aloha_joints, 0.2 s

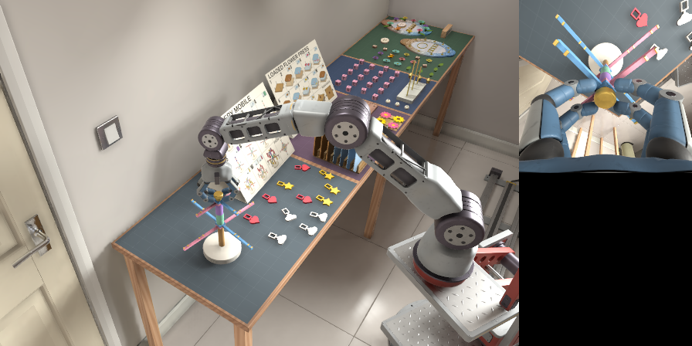R joints 42 47 65 0 68 160, 791 -467 1028, 0 -1 -100, -93 37 0, 21, tips 19 -19 131, 18 19 131, -18 19 131, -18 -19 130. Torso joints 441. Base. Camera 1164 559 2047, -34 -68 -64, -89 45 0
[0.726, 0.815, 1.138, -0.005, 1.182, 2.792, 0.17, 0.019, -0.019, 0.131, 0.018, 0.019, 0.131, -0.018, 0.019, 0.131, -0.018, -0.019, 0.130, 0.441, 0.000, 0.000, 0.000]

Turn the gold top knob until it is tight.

[0.725, 0.816, 1.127, -0.005, 1.199, 2.392, 0.17, 0.019, -0.019, 0.131, 0.018, 0.019, 0.131, -0.018, 0.019, 0.130, -0.018, -0.019, 0.130, 0.441, 0.000, 0.000, 0.000]
